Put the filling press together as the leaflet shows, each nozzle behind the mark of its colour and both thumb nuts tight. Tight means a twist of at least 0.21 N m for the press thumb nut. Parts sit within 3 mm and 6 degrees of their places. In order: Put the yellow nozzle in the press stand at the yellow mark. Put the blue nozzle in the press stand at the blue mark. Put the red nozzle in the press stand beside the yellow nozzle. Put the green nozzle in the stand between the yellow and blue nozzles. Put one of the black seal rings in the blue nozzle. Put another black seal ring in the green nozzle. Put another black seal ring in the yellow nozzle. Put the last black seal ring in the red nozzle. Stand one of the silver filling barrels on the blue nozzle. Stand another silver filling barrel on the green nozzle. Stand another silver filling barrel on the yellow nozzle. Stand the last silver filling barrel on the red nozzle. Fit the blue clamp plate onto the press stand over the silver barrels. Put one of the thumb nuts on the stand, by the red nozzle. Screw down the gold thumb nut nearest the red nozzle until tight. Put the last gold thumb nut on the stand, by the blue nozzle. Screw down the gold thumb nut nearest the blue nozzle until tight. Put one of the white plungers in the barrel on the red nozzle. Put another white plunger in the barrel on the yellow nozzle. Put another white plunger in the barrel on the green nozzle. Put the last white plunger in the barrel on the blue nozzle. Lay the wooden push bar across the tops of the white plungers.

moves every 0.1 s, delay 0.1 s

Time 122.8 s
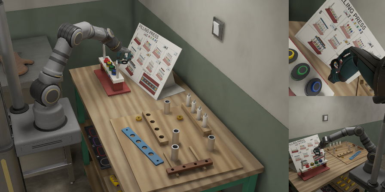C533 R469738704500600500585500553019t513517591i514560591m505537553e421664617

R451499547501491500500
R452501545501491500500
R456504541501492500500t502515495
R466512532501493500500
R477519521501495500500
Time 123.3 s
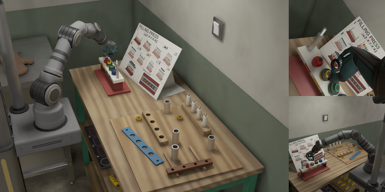C533 R450739724500600500577500564019t514517591i514560591m505537553e418671628

R488517510
R494510502
hold
hold
hold
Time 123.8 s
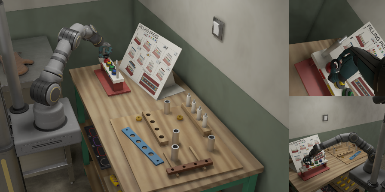C533 R445744728500600501575499566019t514517591i514560591m505537553e417674631

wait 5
R502501497498500500500
R503502497497500499500
R503504497
R501504498
R500504498
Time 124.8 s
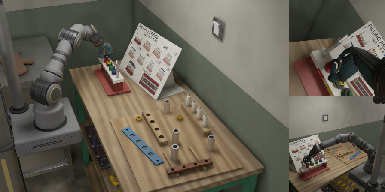C533 R447745728501600498575501566019t514517591i514560591m505537553e417675632

R499503498
R499504498
R499505497e504511507
R499507497
R500508497
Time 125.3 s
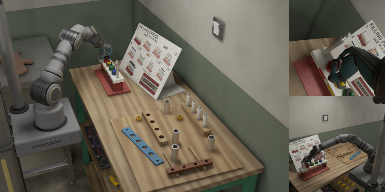C533 R447747728501600498575501566019t514517591i514560591m505537553e418676632

R500508497
R499507498
R499505498
hold
hold
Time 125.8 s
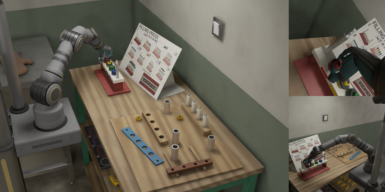C533 R447749728501600498575501566019t514517591i514560591m505537553e418677633

hold
Rt501511496i502489496
Rt500504499i500496499
Rt500499500i500501500
Rt500498500
Rt500497500i500502500
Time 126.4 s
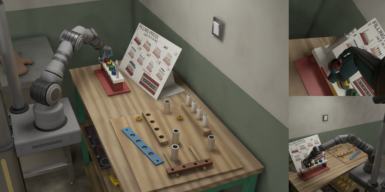C533 R447749728501600498575501566022t514515591i514562592m505537553e418677633

Rt500497500i500502500
Rt498495500i499506500m500500501
Ri499506500m500499505
Rm500500505
Rt500499500m500500505
R499498497m500500505
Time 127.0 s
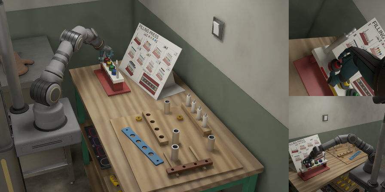C533 R447749728501600498575501566030t512510591i513568592m505537557e418677633

R500490497
R502480496m500500503
R513474489
R525475481m500500501
R539482473500501500500
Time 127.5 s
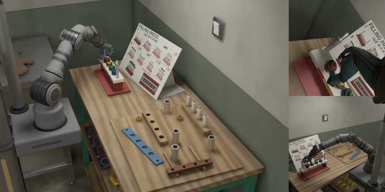C533 R449743726501600498575500566030t513510591i513568592m505537562e420673629

R547489468
R551495464500501500500
R551496461500501500500
R549496458
R546496454500502500500
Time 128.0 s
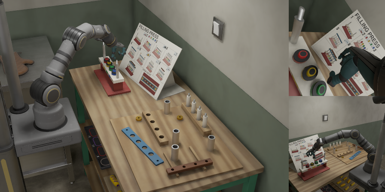C533 R469739713501600499576500565030t513510591i513568592m505537562e427669620

R542496450
R537497447500502500500
R533497444
R528497442
R526497440500501500500
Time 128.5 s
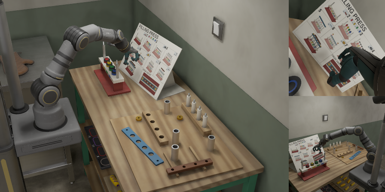C533 R486737692501600499577500564030t513510591i513568592m505537562e429662606

R523499441
R520507448500502501500
R515515458
R509514474
R504508486500500500500
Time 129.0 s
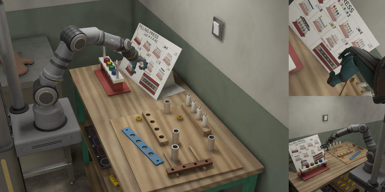C533 R495740671500600499578501562030t513510591i513568592m505537562e430659597

hold
hold
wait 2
Rt500499502i500503504m500500503
Rt501494509i501509510m499501517
Rt503486512i502516512m498519535
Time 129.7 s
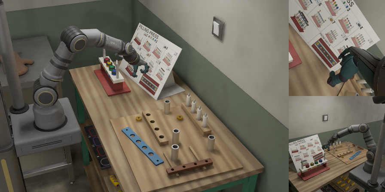C533 R496741669500600499578500562031t513509592i513570594m505536564e430659596

Rt499483510i503514509m498546538
Rt500487504i505511503m499546525
Rt499493500m500535508
Rt499497499m500517500
hold
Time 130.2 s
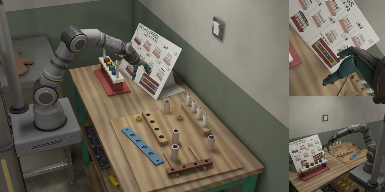C533 R496741669500600499578501562081t514491604i518588605m503584606e430659596

hold
hold
hold
R508493488t500509501i500496500m500496500e506502495
R518487476501501500500t500514501i500490500m500490500
R530490462t500515501i500489500m500488500
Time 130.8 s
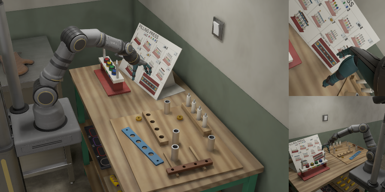C533 R497740667500600499578500562079t513494604i518585606m503587605e431659594

R536498454t500513500i500492499m500488500
R540506450500501500500t500506500i500492499m500488500
R541509449t500506500i500495500m500493500
R540509449500502500500t500503500i500495500m500495500
R540510449t500504500i500498500m501500500
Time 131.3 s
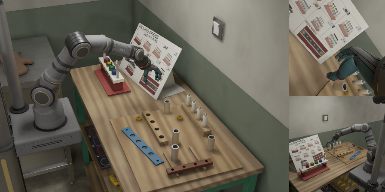C533 R513740649500600499579500561049t513509604i518571605m503571605e438663583

R538512451t501511499i500494500m500498500
R534516456501501500500t500501500i500498500m500499500
R525521467t500507499i500493499m500495499
R516524478t500495500i500501500m500498500
R507519489
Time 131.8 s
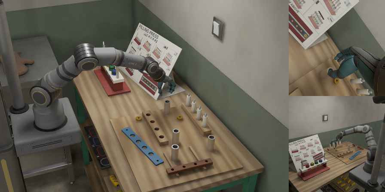C533 R528746631500600500580500560037t513516604i518565605m504567605e445672575

hold
R500503498
hold
hold
R499506498
R498512498
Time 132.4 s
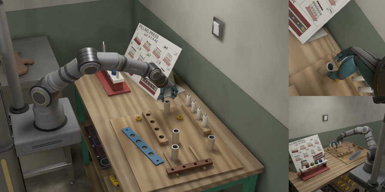C533 R529750629500600500580500560043t513511604i518568605m504567605e446673574

R498517498
R498517498
R499512498
hold
hold
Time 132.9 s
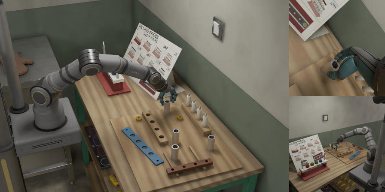C533 R529756629500600500580500560043t513511604i518568605m504567605e448675575

hold
Rt500503500i500497500m500497500
Rt500505500i500495500m500495500
Rm500495500
Rt500504500i500495500m500495500
Rt500504500i500495500m500495500
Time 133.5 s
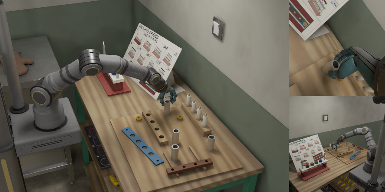C533 R529756629500600500580500560035t513515604i518563605m504563605e448675575

Ri500495500m500495500
Rt500503500i500495500m500495500
Rt500503500i500495500m500495500
Rt500501500i499500500m500495500
Rt500499500i500501500m500495500
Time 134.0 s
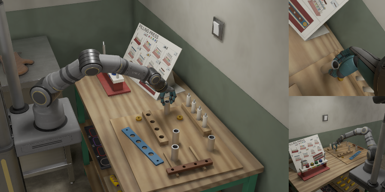C533 R529756629500600500580500560025t513518604i518557606m504555605e448675575

Rt500503499i500497499m500499499
Rt500508499i500494499m500499499
R499499499t500508499m500500499
R498490501500501500500t500506499i500497499
R496481506t500506499i500496499m500498499
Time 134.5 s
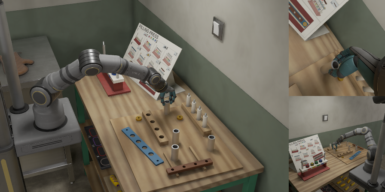C533 R529756629500600500580500560024t513519604i518557605m503555605e447674575

R489474520t501507499i500495499
R482473534500501500500m500497499e488484524
R476475547t501508498i499494498
R473478553500502500500t501509498i499493498
R471480556t501510498m500497499
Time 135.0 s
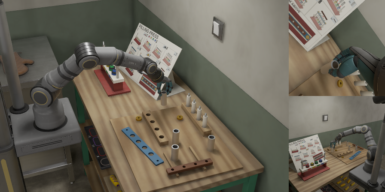C533 R523746642500600500581500558024t513519604i518556605m503555605e442668583

R470481557
R469481556500501500500
R468481556
R466481554500502500500
R464480553
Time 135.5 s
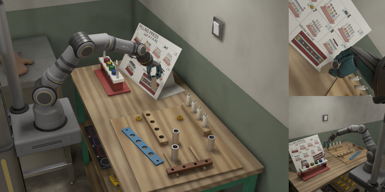C533 R510738667500600500582500557023t513519604i517556605m503555605e436664598

R460480550501502500500
R456480546
R451480540
R446480533500501500500
R441481522500502500500
